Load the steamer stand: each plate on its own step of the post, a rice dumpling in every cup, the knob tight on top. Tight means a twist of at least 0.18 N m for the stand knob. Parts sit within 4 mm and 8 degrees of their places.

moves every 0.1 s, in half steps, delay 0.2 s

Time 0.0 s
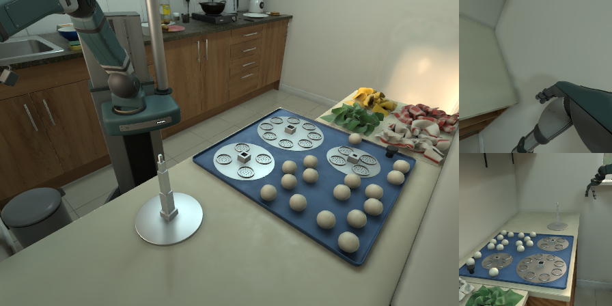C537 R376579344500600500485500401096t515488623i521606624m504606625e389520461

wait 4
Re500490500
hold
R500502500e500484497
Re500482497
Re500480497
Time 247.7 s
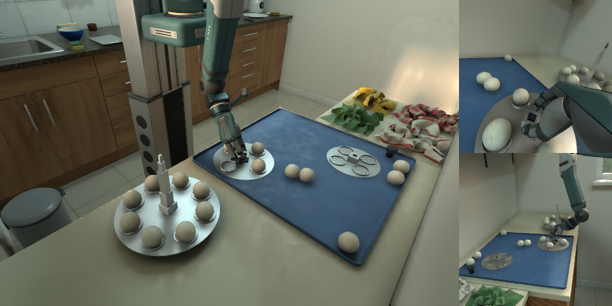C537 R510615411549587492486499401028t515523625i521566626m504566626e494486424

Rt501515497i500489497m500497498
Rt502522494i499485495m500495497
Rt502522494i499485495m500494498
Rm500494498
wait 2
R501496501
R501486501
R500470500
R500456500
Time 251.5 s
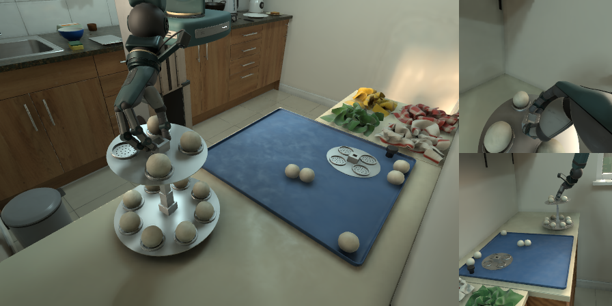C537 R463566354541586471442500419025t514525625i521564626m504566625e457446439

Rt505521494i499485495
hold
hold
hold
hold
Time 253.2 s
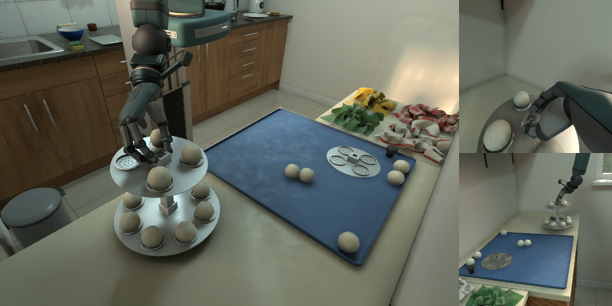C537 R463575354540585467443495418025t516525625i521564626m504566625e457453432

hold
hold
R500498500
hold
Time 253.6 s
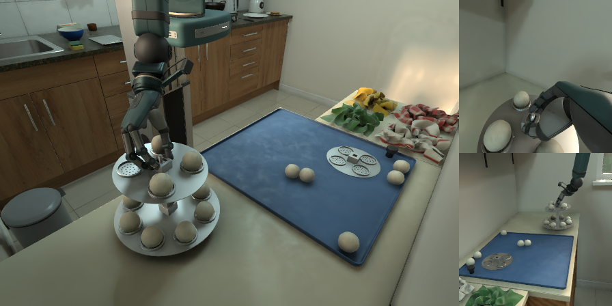C537 R463577354540585467443495418025t515525625i521564626m504566625e457455431

hold
R500500500499502499500
R499502501497504497500
R500504503497502497500
R501506501497502497500
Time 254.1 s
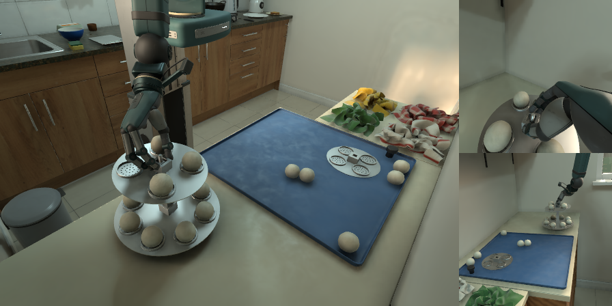C537 R463578354541585466442495419025t515525625i521564626m504566625e457455431

R500506500
R500504500
hold
hold
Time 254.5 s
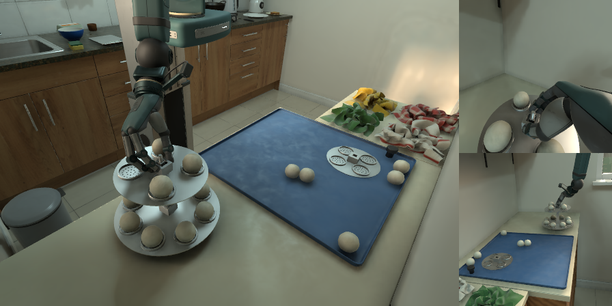C537 R464579354542584464441495419025t515525625i521564626m504566625e457457430

hold
R499504501
R499510501499502499500
R499516501
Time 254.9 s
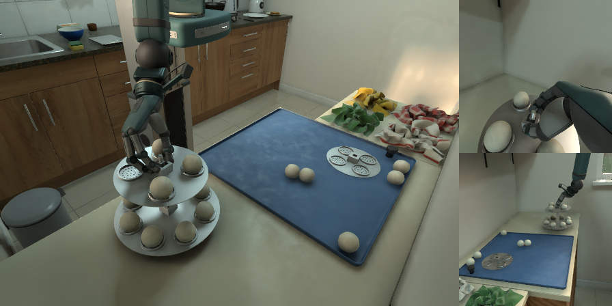C537 R463580354542584464441495419025t515525625i521564626m504566625e457457429

R499520501497502497500
R499522501
R499522499
R500524500
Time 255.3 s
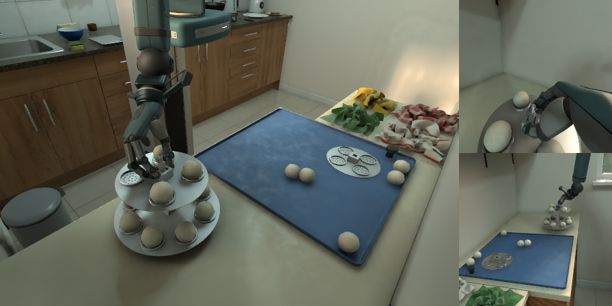C537 R463585354542582463440495420025t515525625i521564626m504566625e457461427

R500524500
R500522500500498503500
R500518500501496504500t504521494i499492497
R500516500501496504500
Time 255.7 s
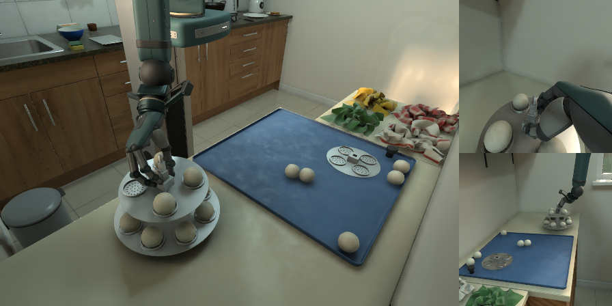C537 R463590354542583463440494420022t514526624i521560625m504566625e457466424

R500512500501496504500
R500508500
R501510499501498501500t503516496i500493498m501495499
Rt501505499i500497499m500498499
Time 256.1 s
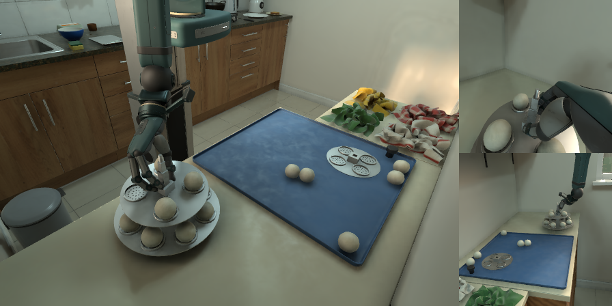C537 R463592354541584464442493419022t514526624i521560625m504566625e457468423

R501508499t500499500i500501500m500501500
R501508499t499497500i500503500m500503500
Rt500496500i500506501m500506500
Rt500493500i500515501m500508500
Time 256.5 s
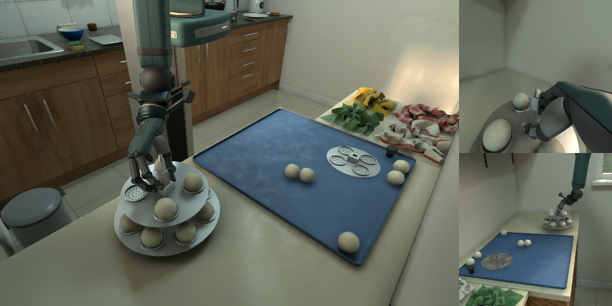C537 R463593354540584464443493418025t514524625i521560624m504567625e457468423

Rt501495500i500517502m500505500
Rt501498500i500518501
Ri500505500
Rt500501500i500498500
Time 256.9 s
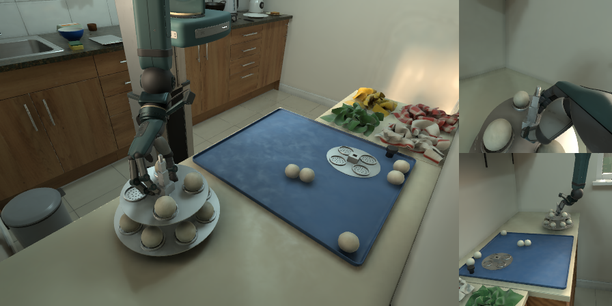C537 R464594354540584465443493418042t515518625i521576625m504574625e457469422

Rt500501500
hold
hold
hold
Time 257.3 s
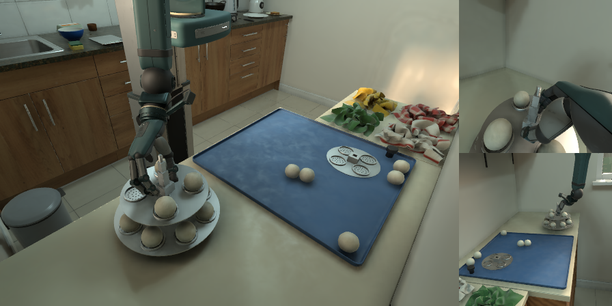C537 R464594354540584465443493418040t515519625i521574625m504574625e457469423

R493486507t500496500i500504500m500505500
R484468515500502500500
R472442526500506500500t500496500m500504500
R465424533500508500500
R473424536500506500500
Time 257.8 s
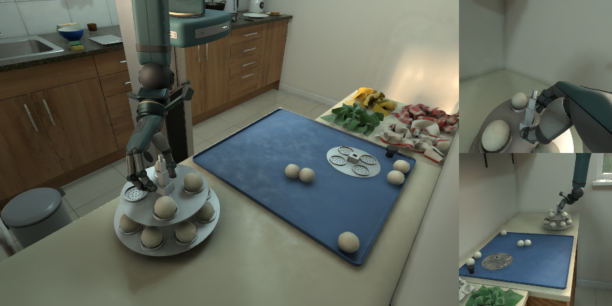C537 R461589356540585464442493419046t515517625i521577625m504578625e455462426

R493436534
R531460531501494501500
R570484531501484501500
R592496532501478501500
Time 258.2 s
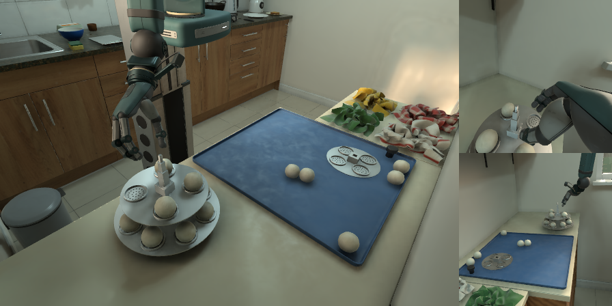C537 R457573364539584463439493421048t515515625i521578625m504579625e455449436

R603500532501476501500
R608500534500476500500
R609500535500474500500
R610500534500474500500
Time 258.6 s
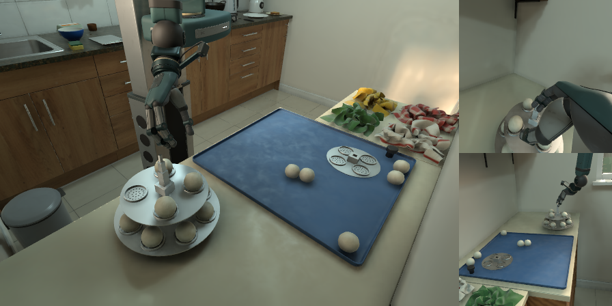C537 R477573371543585470453493412048t515515625i521578625m504579625e465447438

R610500534500474500500
R609500535500472500500
R610500537500472500500
R610500537500474500500
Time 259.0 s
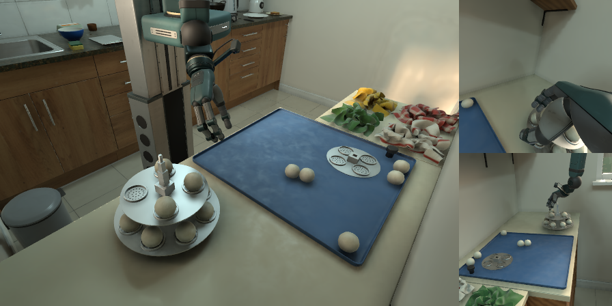C537 R500573379547586479471492405048t515515625i521578625m504579625e476447441

R609500535500474500500
R609500535500474500500
R605504534500474500500
R584528529500480500500
